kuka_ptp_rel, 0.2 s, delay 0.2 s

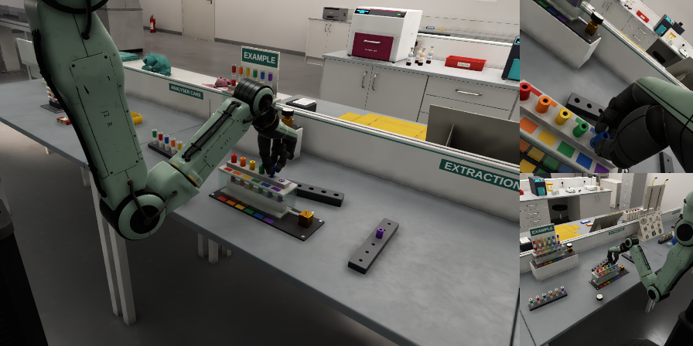R joints 0 3 124 8 -88 -8, 558 49 146, 4 3 -100, 98 19 4, 5, tips 19 44 148, 31 69 149, 8 67 150, -13 52 67. Torso joints 705. Base. Camera -93 -591 587, 61 65 -45, 74 -66 5

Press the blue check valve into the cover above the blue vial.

PTP_REL {A1 -0.11, A2 -0.37, A3 -0.99, A4 -0.06, A5 1.31, A6 -0.09}
GRIP(0.0)
SET_thumb({thumb_x 1.8, thumb_y 4.1, thumb_z -1.6})
SET_index({index_x -0.5, index_y -1.6, index_z 0.3})
SET_middle({middle_x -0.7, middle_y -1.9, middle_z -0.2})
